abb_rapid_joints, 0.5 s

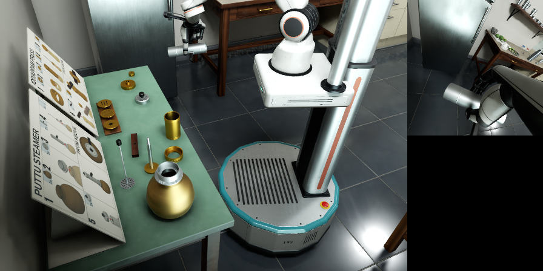R joints 33 29 119 -86 36 125, 472 -389 826, 11 -1 -99, -13 -99 0, 45, tips 21 33 176, 33 99 178, 8 100 177, -14 60 80, -31 59 72. Torso joints 534. Base. Camera 457 1158 1598, -4 -75 -66, -100 4 1
MoveAbsJ [33.4,29.3,119.3,-85.5,35.9,124.6], vmax, fine, tool0;
g_MoveTo 45.4;
Set_thumb [21.2,33.1,176.2];
Set_index [33.3,99.5,177.7];
Set_middle [8.4,100.1,177.3];
Set_ring [-14.1,60.4,79.7];
Set_little [-31.0,59.4,71.9];
Set_torso [533.8];
Set_base [0.0,0.0,0.0];

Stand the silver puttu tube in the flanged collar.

MoveAbsJ [33.5,30.3,119.1,-86.8,35.6,126.3], vmax, fine, tool0;
g_MoveTo 30.5;
Set_thumb [23.5,62.9,168.0];
Set_index [31.7,84.0,174.0];
Set_middle [7.9,85.7,172.4];
Set_ring [-14.4,60.8,79.7];
Set_little [-30.4,59.4,71.8];
Set_torso [587.4];
Set_base [0.3,-0.1,0.0];
